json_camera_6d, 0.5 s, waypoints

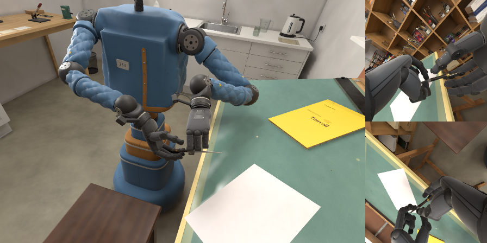R -12 85 621, 94 19 -28, -4 89 46, 33, tips 17 24 124, 26 71 126, 6 75 126, -15 73 123. L 38 96 603, 5 96 28, 12 -29 95, 0, tips 17 -35 107, 24 -53 109, 6 -44 68, -13 -40 59. Camera 1464, 8 -79 -61
{"right": {"position": [-0.012, 0.085, 0.621], "rotation": [-0.330, 0.422, -0.844, -0.041, 0.887, 0.460], "gripper": 0.033, "thumb": [0.017, 0.024, 0.124], "index": [0.026, 0.071, 0.126], "middle": [0.006, 0.075, 0.126], "ring": [-0.015, 0.073, 0.123]}, "left": {"position": [0.038, 0.096, 0.603], "rotation": [-0.992, 0.011, 0.130, 0.121, -0.286, 0.951], "gripper": 0.000, "thumb": [0.017, -0.035, 0.107], "index": [0.024, -0.053, 0.109], "middle": [0.006, -0.044, 0.068], "ring": [-0.013, -0.040, 0.059]}}

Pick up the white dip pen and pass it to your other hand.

{"right": {"position": [-0.071, 0.075, 0.646], "rotation": [-0.330, 0.422, -0.844, -0.041, 0.887, 0.460], "gripper": 0.050, "thumb": [0.017, 0.013, 0.123], "index": [0.026, 0.080, 0.125], "middle": [0.006, 0.080, 0.124], "ring": [-0.015, 0.080, 0.121]}, "left": {"position": [0.041, 0.098, 0.600], "rotation": [-0.992, 0.014, 0.129, 0.119, -0.295, 0.948], "gripper": 0.000, "thumb": [0.018, -0.041, 0.105], "index": [0.023, -0.047, 0.106], "middle": [0.006, -0.044, 0.064], "ring": [-0.013, -0.041, 0.057]}}
